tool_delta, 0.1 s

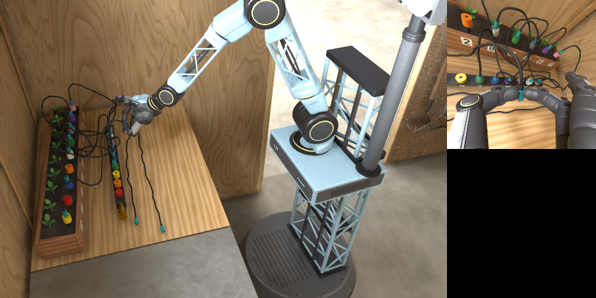R -376 1000 1292, -74 65 19, -14 -42 89, 4, tips 0 -16 157, 30 95 177, 0 12 160, -30 94 176. Base. Camera 2073, 1 66 75, 100 -2 0

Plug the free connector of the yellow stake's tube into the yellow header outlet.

R509479490493514513496t500522485i500499500m500466473r500500500 B500500500
